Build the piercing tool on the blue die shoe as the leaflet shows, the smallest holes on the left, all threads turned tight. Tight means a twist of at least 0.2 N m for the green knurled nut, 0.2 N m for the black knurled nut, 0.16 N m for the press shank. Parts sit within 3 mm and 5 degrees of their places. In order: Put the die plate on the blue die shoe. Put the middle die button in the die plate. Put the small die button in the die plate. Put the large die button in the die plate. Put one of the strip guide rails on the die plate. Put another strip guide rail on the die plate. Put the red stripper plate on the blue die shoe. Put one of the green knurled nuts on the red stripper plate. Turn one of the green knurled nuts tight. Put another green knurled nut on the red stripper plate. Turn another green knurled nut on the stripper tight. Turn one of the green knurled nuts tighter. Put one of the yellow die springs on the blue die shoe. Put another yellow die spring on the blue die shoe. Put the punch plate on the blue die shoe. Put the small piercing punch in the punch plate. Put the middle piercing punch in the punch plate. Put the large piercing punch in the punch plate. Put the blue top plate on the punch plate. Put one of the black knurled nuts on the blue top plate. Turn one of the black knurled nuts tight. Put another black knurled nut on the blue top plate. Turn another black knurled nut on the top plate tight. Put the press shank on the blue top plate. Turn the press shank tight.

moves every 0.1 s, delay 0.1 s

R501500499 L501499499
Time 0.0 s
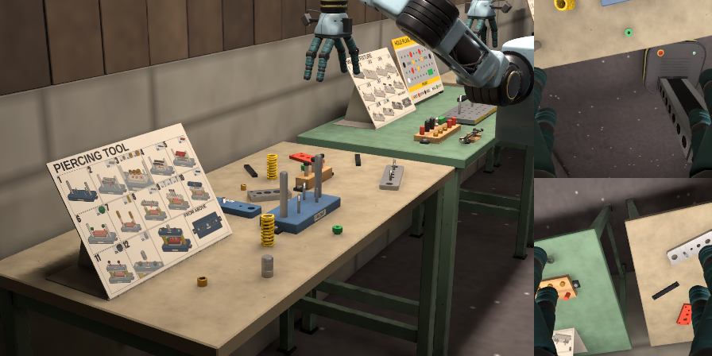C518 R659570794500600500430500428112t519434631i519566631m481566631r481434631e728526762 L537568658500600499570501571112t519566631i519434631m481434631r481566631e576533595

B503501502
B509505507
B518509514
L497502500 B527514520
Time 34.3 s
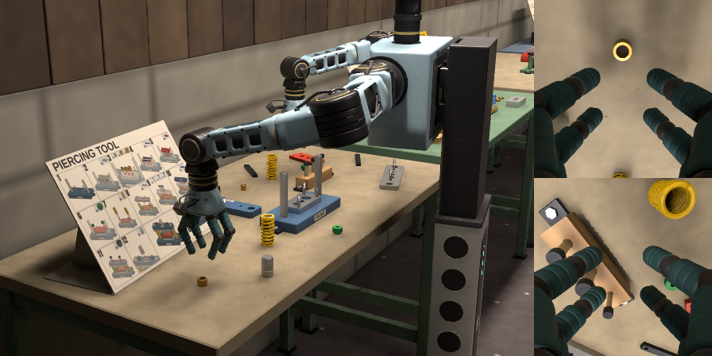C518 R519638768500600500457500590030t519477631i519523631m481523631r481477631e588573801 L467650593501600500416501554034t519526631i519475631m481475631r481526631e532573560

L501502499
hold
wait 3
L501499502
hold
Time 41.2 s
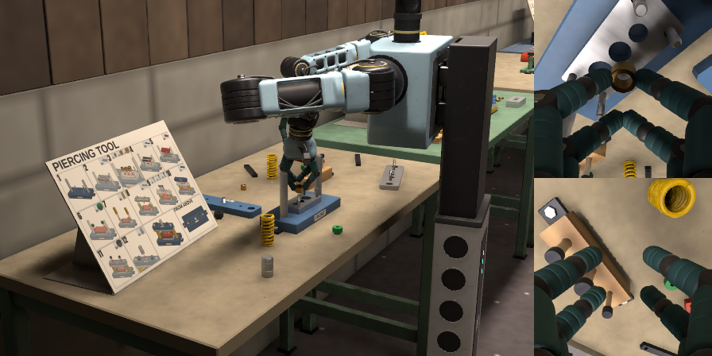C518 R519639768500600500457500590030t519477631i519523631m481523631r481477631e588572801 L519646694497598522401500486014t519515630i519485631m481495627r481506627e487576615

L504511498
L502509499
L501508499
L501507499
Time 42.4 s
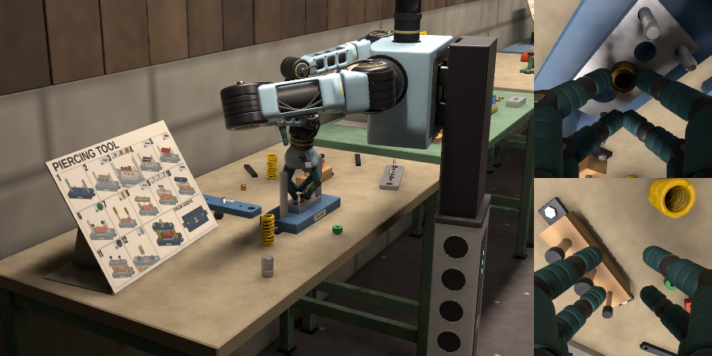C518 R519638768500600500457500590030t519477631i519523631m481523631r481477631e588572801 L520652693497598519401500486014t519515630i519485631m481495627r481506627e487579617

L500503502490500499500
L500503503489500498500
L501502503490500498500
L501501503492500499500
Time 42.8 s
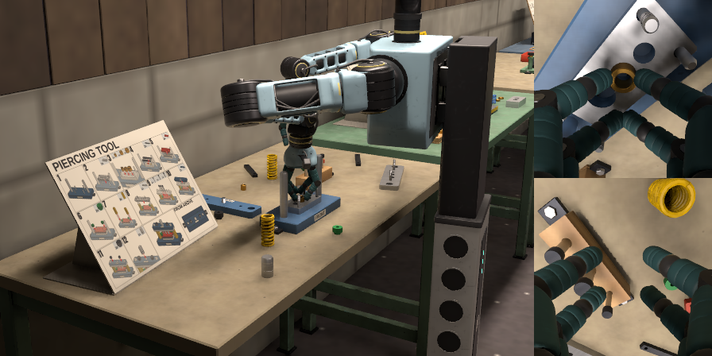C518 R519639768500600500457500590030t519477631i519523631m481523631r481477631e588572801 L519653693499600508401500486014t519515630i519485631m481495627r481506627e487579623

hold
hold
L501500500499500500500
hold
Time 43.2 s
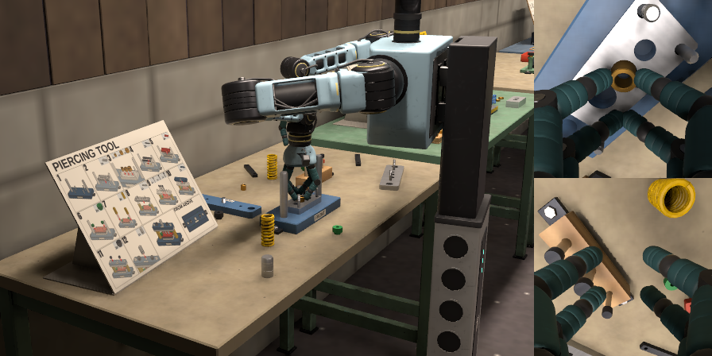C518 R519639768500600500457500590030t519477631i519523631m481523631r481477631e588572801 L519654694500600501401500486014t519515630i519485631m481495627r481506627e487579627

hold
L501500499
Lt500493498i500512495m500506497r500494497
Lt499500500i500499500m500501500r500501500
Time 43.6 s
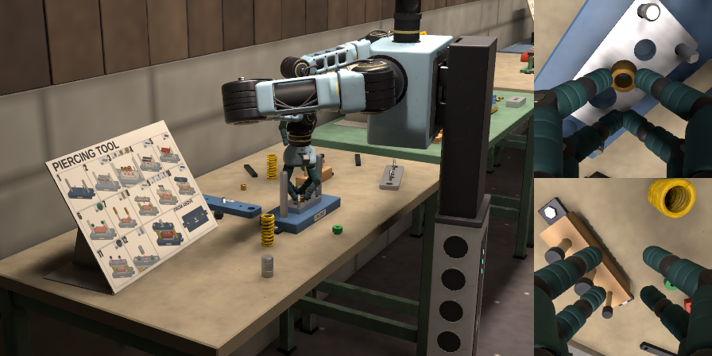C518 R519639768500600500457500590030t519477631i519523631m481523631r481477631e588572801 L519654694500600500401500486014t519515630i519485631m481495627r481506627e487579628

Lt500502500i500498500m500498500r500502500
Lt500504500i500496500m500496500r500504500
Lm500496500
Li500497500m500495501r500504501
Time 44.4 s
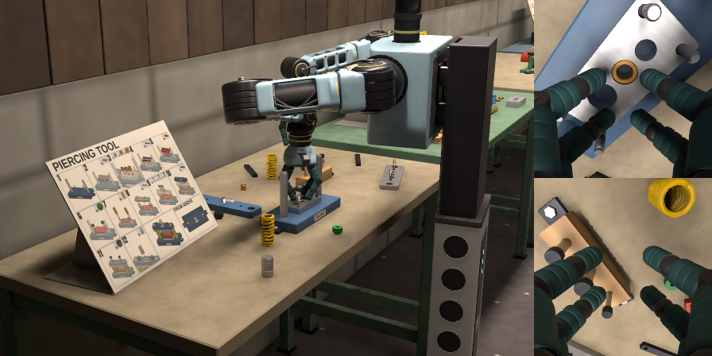C518 R519639768500600500457500590030t519477631i519523631m481523631r481477631e588572801 L520654694500600500401500486025t519520630i519479631m481484629r481516629e487579628

L500488499m500497501r500503501e499491499
L501486499m500498501r500502501
L501487499
hold
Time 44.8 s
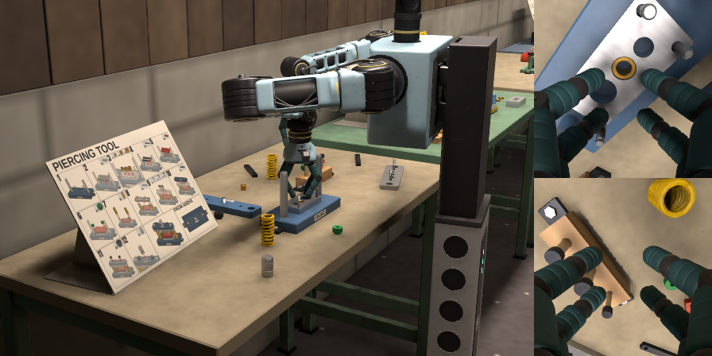C518 R519638768500600500457500590030t519477631i519523631m481523631r481477631e588572801 L519651694500600500401500486026t519521631i519479631m481480631r481520631e487577627

Lm500499500
hold
hold
R500491498500501500500 L500492499t500504501i500496500m500496500r500504500
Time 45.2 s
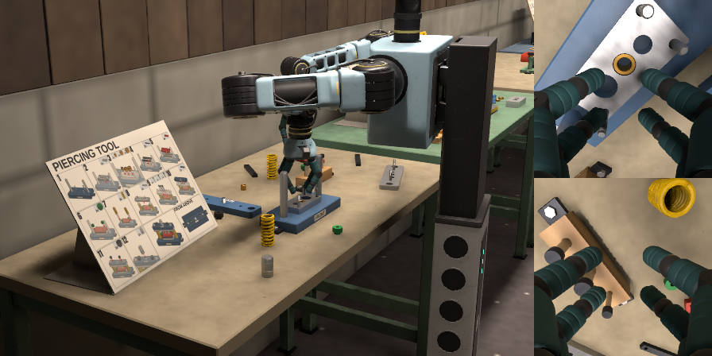C518 R519639768500600500457500590030t519477631i519523631m481523631r481477631e588572801 L520649694500600500401500486026t519521631i519478631m481478631r481521631e487576627

R497483497500503500500 L498482499
R489479491500511500500 L490466497i500497500
R478481483500521500500 L479452494t500501500m500499500
R466487474500534500500 L461442489
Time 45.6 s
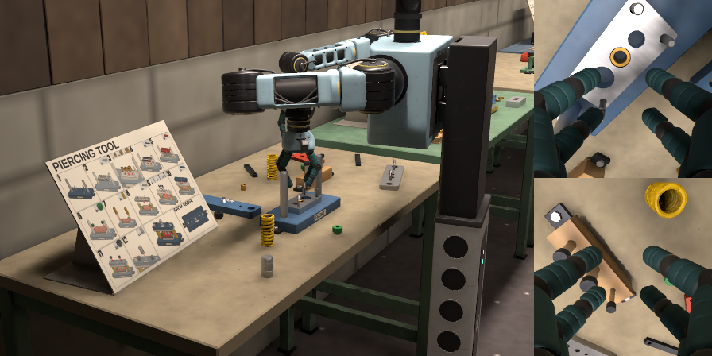C518 R518635767500600500460500592030t519477631i519523631m481523631r481477631e587571801 L519644694500600500401500486033t519525631i519475631m481475631r481525631e487574626

R456493467501546500500 L445437485
R450497462501555501500 L433434482
R448501460501559501500 L428433481
R448509460500559501500 L426435480
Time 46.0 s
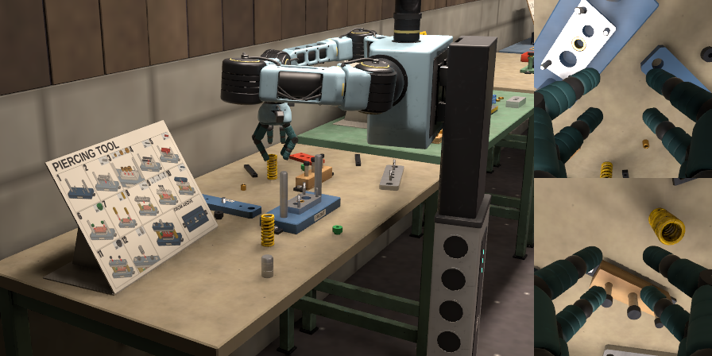C518 R503632757501600500512500599030t519477631i519523631m481523631r481477631e572571796 L500623690500600500401500486034t519525631i519475631m481475631r481525631e487566616

R450520462500555501500 L427441480
R458536467500545501500 L431457482500500500500
R468548474500533501500 L439475484e502492497
R481548484500520502500 L455495488
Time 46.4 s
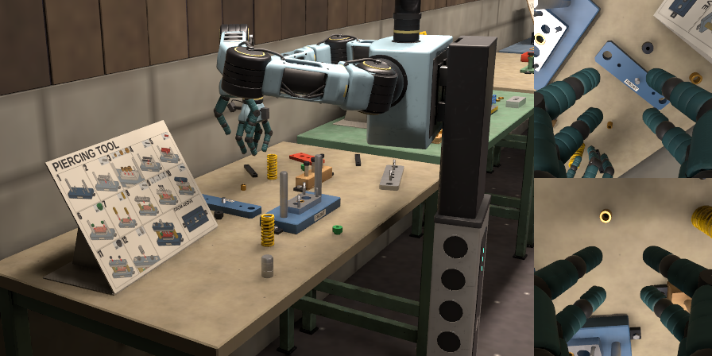C518 R488639746501600500564499577030t519477631i519523631m481523631r481477631e555574785 L477605684501600500401501486034t519525631i519475631m481475631r481525631e489560609

R491539492 L471508492
R498524497501504502500 L486510496
R501512500 L495507498
hold
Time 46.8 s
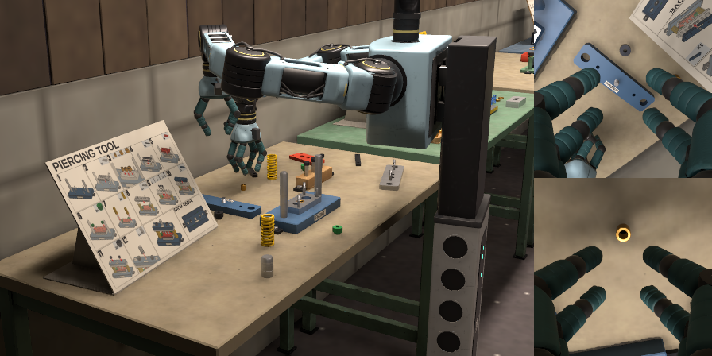C518 R484651743501600500573499568030t519477631i519523631m481523631r481477631e550580779 L467607682501600500401501486034t519525631i519475631m481475631r481525631e489560609

hold
hold
R501500500
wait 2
L502499501
hold
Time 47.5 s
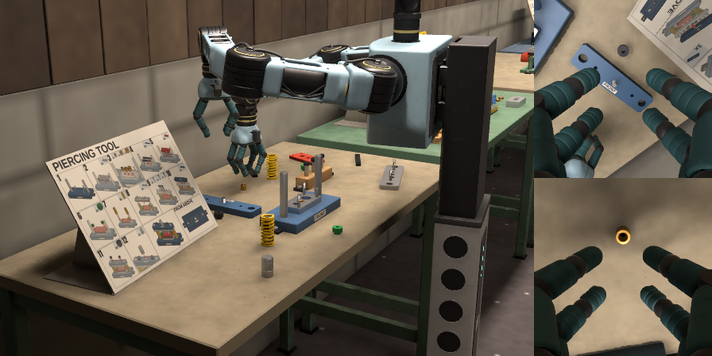C518 R484652743500600501573500568030t519477631i519523631m481523631r481477631e550580779 L467607682500600500401500486034t519525631i519475631m481475631r481525631e489560609

hold
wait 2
R501503500
R501507500
R501514500499500500500
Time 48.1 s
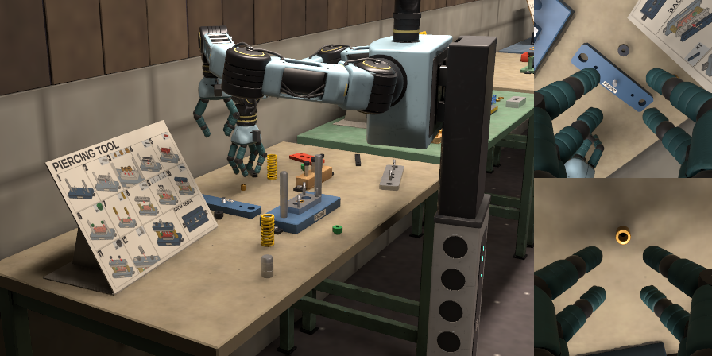C518 R484652743500600501573500568030t519477631i519523631m481523631r481477631e550580779 L467607682500600500401500486034t519525631i519475631m481475631r481525631e489560609

R501520500
R501525500
R502527500t500506500i500494500m500494500r500506500
R502522500t500504500i500497500m500497500r500503500
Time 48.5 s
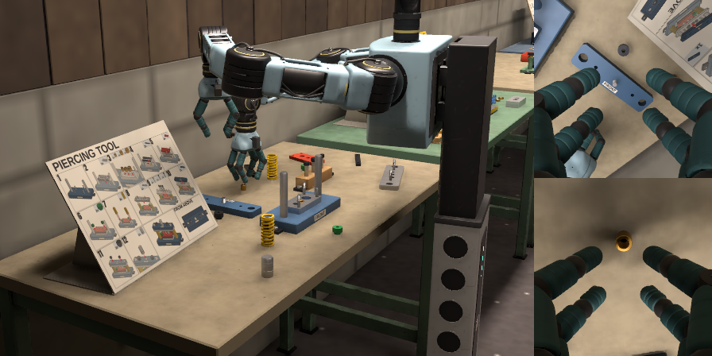C518 R484658743501600500573500568030t519477631i519523631m481523631r481477631e549583778 L467607682500600500401500486034t519525631i519475631m481475631r481525631e489560609

R502516500t500508498i500489497m500489497r500511497
R501509500t500505500i500495500m500495500r500505500
R501504500t500504500
Rt500503500i500501501m500498501r500502501
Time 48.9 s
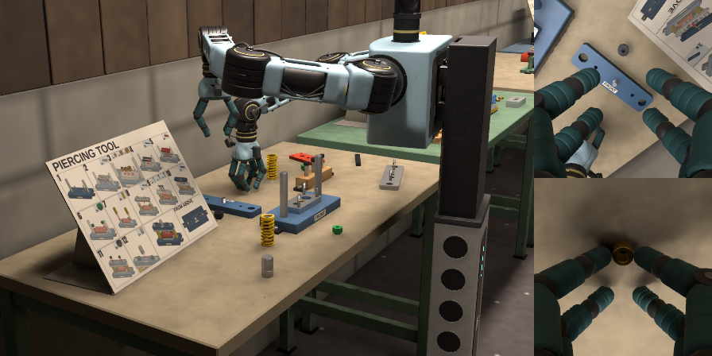C518 R484663743500600500573500568016t519484630i519516630m481516630r481484630e549586777 L467607682500600500401500486034t519525631i519475631m481475631r481525631e489560609

Rt500499500i500502500m500497500r500503500
Rt500506498i500490497m500492497r500508497
Rt500512495i500480492m500483492r500517492
Rt500517492i500474487m500478488r500522488
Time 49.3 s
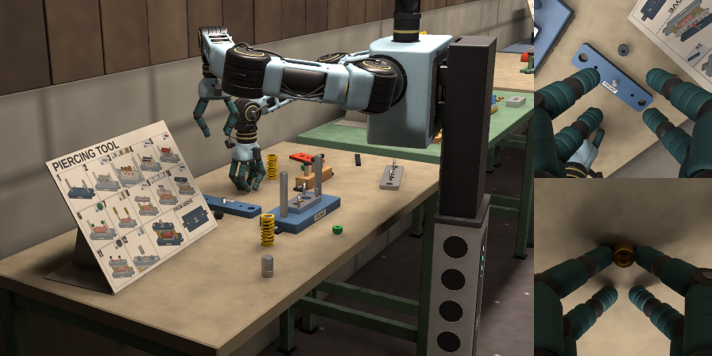C518 R484664743500600500573500568013t519486631i519515631m481511630r481489630e549586777 L467607682500600500401500486034t519525631i519475631m481475631r481525631e489560609

R501498500
R501492499t500516493m500484491r500516491
R502484497500502500500i500475487
R507469489499506501500
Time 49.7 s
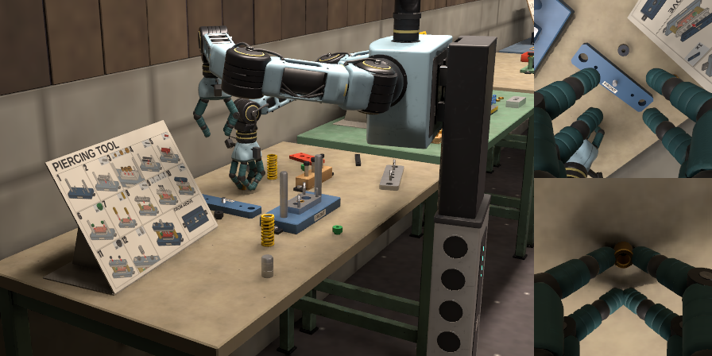C518 R484664743500600500573500568009t519488630i519513630m481505627r481495627e549586777 L467607682500600500401500486034t519525631i519475631m481475631r481525631e489560609

R513455478498512502500
R521445462496521502500
R527442449495530502500
R532451440493538501500e498481501
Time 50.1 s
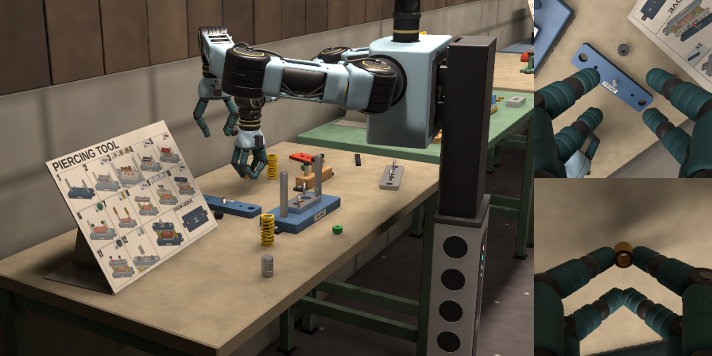C518 R487652737498600498581503559009t519488630i519513630m481505627r481495627e551581780 L467607682500600500401500486034t519525631i519475631m481475631r481525631e489560609

R534462436492544501500e494488495
R535477434490547500500e491496490
R536488433489548500500
R537496433488548499500
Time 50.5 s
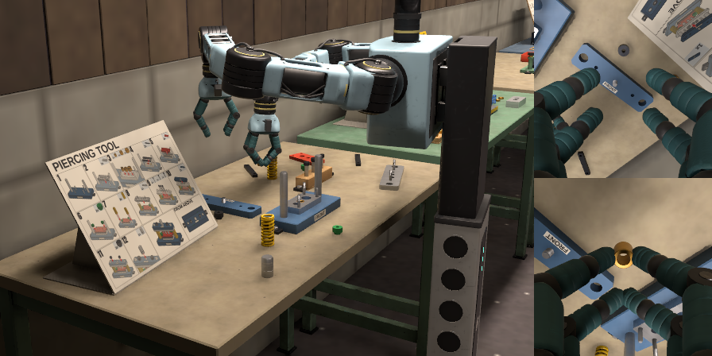C518 R496638717493599492598508518009t519488630i519513630m481505627r481495627e550576779 L467607682500600500401500486034t519525631i519475631m481475631r481525631e489560609

R536498433488548498500
R535499434488544498500
R533501438489538498500
R527509449491529498500
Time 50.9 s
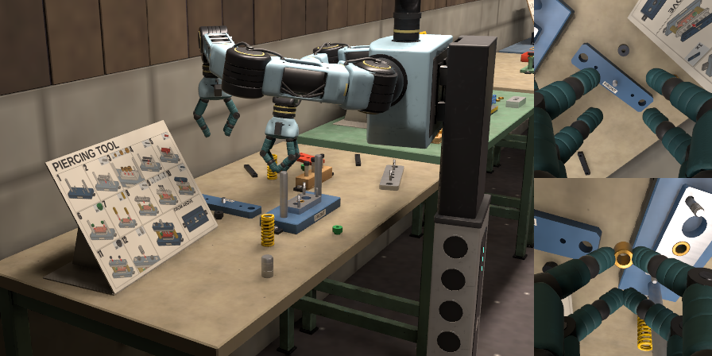C518 R507637696488598485594507465009t519488630i519513630m481505627r481495627e545579773 L467607682500600500401500486034t519525631i519475631m481475631r481525631e489560609

R521517463493521498500
R513521478
R508521490498506499500
R504515497
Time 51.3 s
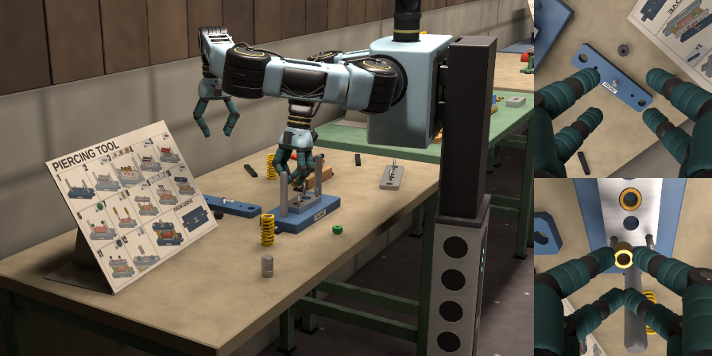C518 R514642682485597481581501441009t519488630i519513630m481505627r481495627e541584766 L467607682500600500401500486034t519525631i519475631m481475631r481525631e489560609

hold
R501503500
hold
hold
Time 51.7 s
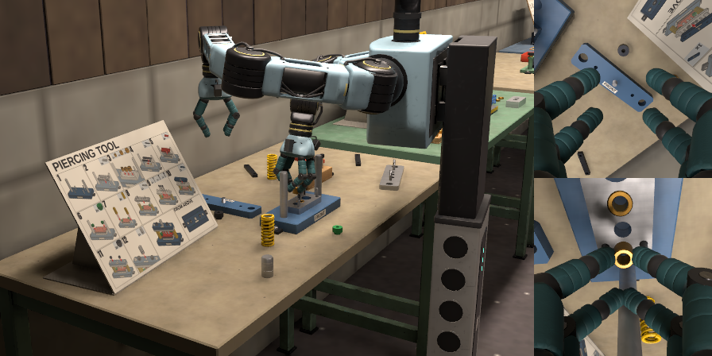C518 R514645681485597481580500439009t519488630i519513630m481505627r481495627e541586765 L467607682500600500401500486034t519525631i519475631m481475631r481525631e489560609

hold
R501502501
R501505501
R501508501499500500500
R502511501
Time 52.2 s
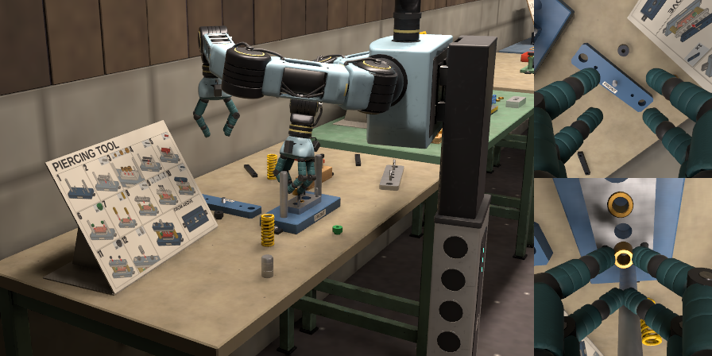C518 R514646681485597481580500439009t519488630i519513630m481505627r481495627e541587765 L467607682500600500401500486034t519525631i519475631m481475631r481525631e489560609

R502510501
R501509501
R501508501
R501507500
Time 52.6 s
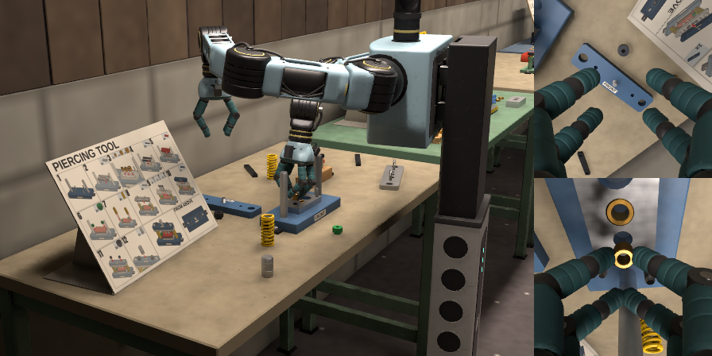C518 R514650681485597480580500439009t519488630i519513630m481505627r481495627e542588765 L467607682500600500401500486034t519525631i519475631m481475631r481525631e489560609

R501506500
R501504500
R502503501501500500500
R502502502502500499500
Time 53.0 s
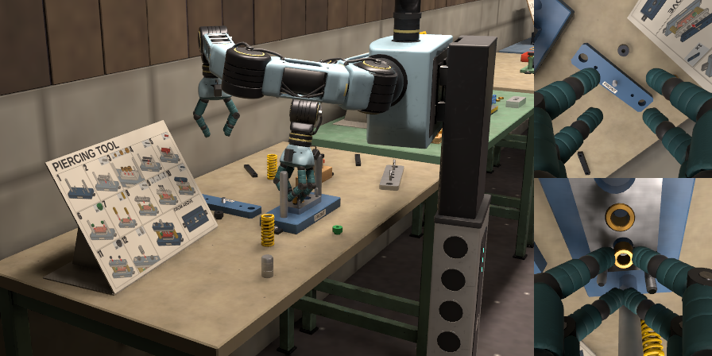C518 R514652681485597480580500439009t519488630i519513630m481505627r481495627e542590765 L467607682500600500401500486034t519525631i519475631m481475631r481525631e489560609

R502502502503500498500
R502502501505500496500
R501502500507500495500
R501502499509500493500
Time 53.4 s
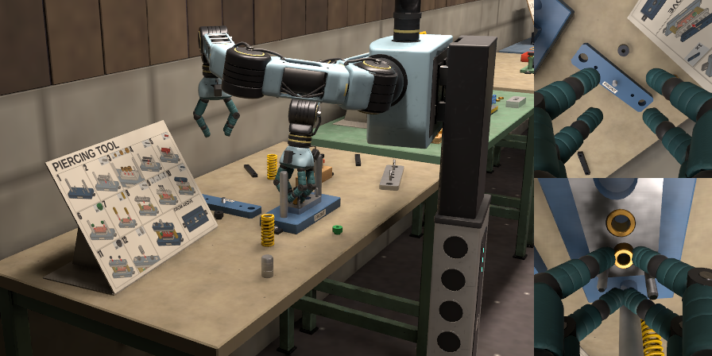C518 R515653681488598484580500439009t519488630i519513630m481505627r481495627e542589764 L467607682500600500401500486034t519525631i519475631m481475631r481525631e489560609

R499503498510500493500
R499503497510500493500
R499503497509500494500
R500502497507500495500
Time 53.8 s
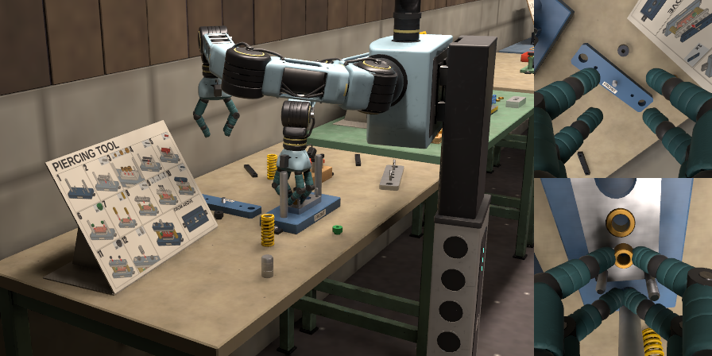C518 R514654681496600495580500440009t519488630i519513630m481505627r481495627e538589757 L467607682500600500401500486034t519525631i519475631m481475631r481525631e489560609

hold
hold
hold
hold
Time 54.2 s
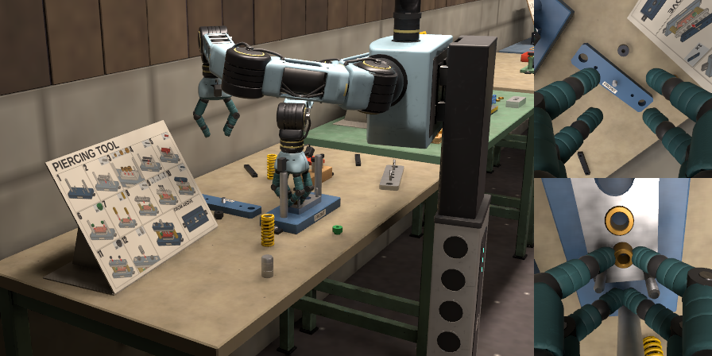C518 R514654680500600500580500439009t519488630i519513630m481505627r481495627e537588753 L467607682500600500401500486034t519525631i519475631m481475631r481525631e489560609

Rt500512496i500480491m500488494r500512494
Rt500504498i500493497m500496498r500504498
R501500500500500500500t500499500i500501500m500501500r500499500
Rt500497500i500503500m500503500r500497500
Rt500497500i500504500m500504500r500496500
